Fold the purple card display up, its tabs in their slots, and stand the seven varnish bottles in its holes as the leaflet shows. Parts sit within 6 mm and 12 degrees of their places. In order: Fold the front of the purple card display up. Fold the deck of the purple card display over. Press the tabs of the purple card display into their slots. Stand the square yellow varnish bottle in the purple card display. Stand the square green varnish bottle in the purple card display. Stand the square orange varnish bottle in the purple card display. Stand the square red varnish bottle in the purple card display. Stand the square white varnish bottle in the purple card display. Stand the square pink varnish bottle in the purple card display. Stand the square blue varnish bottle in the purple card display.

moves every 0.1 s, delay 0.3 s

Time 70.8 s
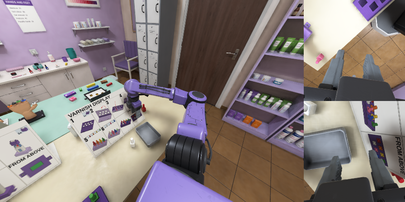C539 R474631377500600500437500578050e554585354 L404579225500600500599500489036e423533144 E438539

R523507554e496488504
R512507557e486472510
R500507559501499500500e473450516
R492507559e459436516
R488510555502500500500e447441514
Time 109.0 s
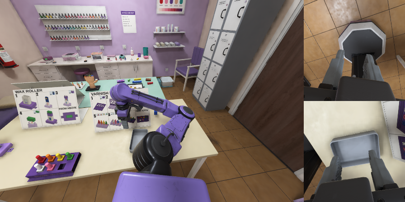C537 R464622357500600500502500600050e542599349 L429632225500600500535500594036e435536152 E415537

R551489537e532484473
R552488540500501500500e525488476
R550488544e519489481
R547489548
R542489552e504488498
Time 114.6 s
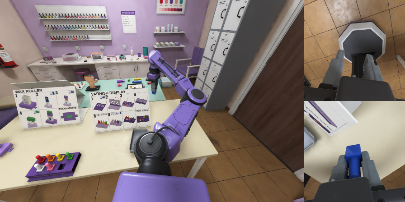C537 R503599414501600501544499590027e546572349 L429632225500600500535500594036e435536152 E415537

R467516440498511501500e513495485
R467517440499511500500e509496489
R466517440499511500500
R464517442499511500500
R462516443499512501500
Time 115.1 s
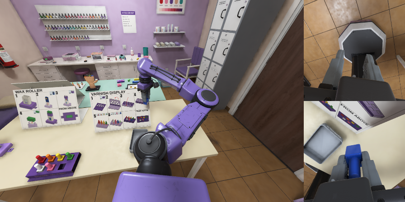C537 R488605386501600501559499581027e555568340 L429632225500600500535500594036e435536152 E415537

R459516445499512501500
R457517447499512501500e483491516
R454517449499511501500e474494524
R452517452499511501500
R450517455500511501500
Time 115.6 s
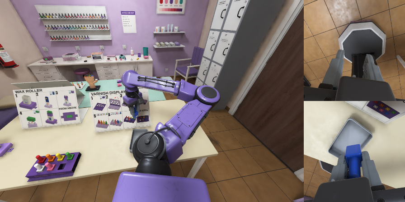C537 R473611365501600501571499571027e554564340 L429632225500600500535500594036e435536152 E415537

R448517457500512501500
R445517459500512501500
R443517461499512501500
R441517464499511501500e427533532
R439517468499511501500e424545526
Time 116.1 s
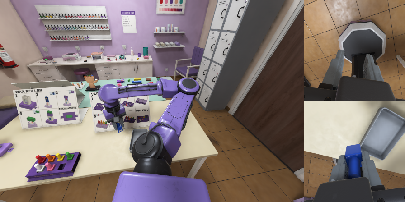C537 R452618345501600501582499558027e538562352 L429632225500600500535500594036e435536152 E415537

R438516471500511501500
R436516473501511501500
R436515474501511501500
R435515475501511501500
R435515476500511502500
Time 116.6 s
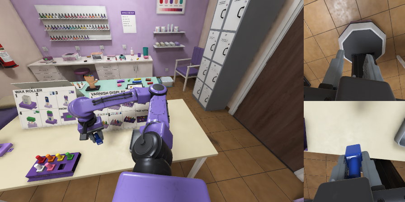C537 R427626331501600499590499544027e507575364 L429632225500600500535500594036e435536151 E415537

R435516476500511502500e436527477
R435516477500511502500e439524472
R436517477501511501500e443521468
R441522479501511501500e449518466
R450529482501510501500e460517468
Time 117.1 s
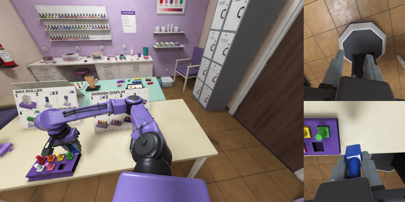C537 R400633321501600499596499529027e476589360 L429632225500600500535500594036e435536152 E415537

R465533488501508502500e475517476
R480533493e487515485
R492523498
R497512499500501501500
hold
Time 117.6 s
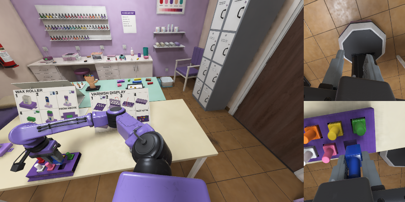C537 R379644313501600500599499515027e456598347 L429632225500600500535500594036e435536152 E415537

R500500500
hold
hold
R500505499
R500511497
R500518497
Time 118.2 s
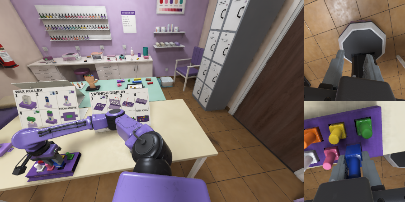C537 R378648313500600500599500513027e455600345 L429632225500600500535500594036e435536152 E415537

R500521498
R500521499e502511497
R501519500
R501512500
R500506500500501500510
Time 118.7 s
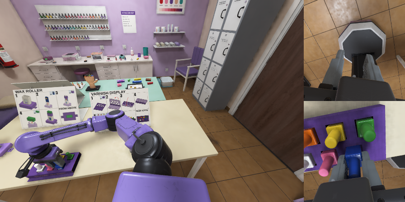C537 R378654312500600500599500513027e455601345 L429632225500600500535500594036e435536152 E415537

R500501500500500500509
R500500500500500500500
hold
R500498500
R500487500
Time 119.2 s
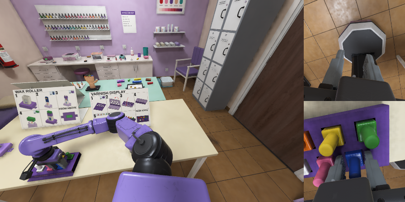C537 R378658312500600500599500513036e455604344 L429632225500600500535500594036e435536152 E415537

R500473500
R501457500e497484504
R504447499500500500534e497480505
R513444497e503478510
R522447496e509473515
R527457496e513472517
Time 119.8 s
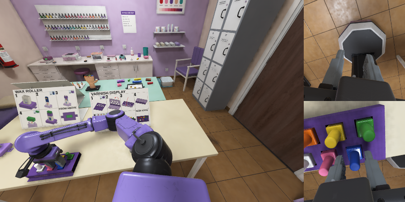C537 R378648312500600500599500513036e455599345 L429632225500600500535500594036e435536152 E415537

R525468497
R517481498
hold
hold
hold
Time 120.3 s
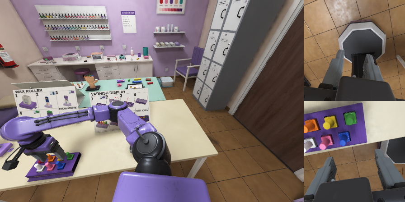C537 R386630311499600500599501513070e458590351 L429632225500600500535500594036e435536152 E415537

hold
hold
hold
hold
hold
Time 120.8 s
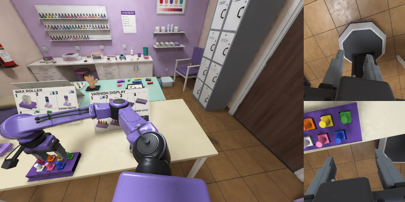C537 R388628310500600500599500513070e459589351 L429632225500600500535500594036e435536152 E415537

hold
hold
hold
hold
hold
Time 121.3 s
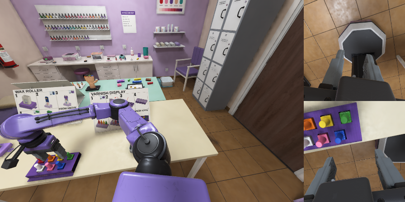C537 R388628310500600500599500513070e459589351 L429632225500600500535500594036e435536152 E415537

done
